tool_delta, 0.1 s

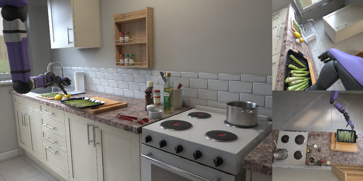R -551 263 1753, 39 79 48, -16 -45 88, 93, tips 15 -10 122, 21 104 119, 4 105 123, -13 106 120, -28 101 98. Base. Camera 1345, 0 16 99, 100 2 0

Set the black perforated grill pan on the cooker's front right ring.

R507485497503489485500t500500500i500500500m500500500r500500500l500500500 B500500500
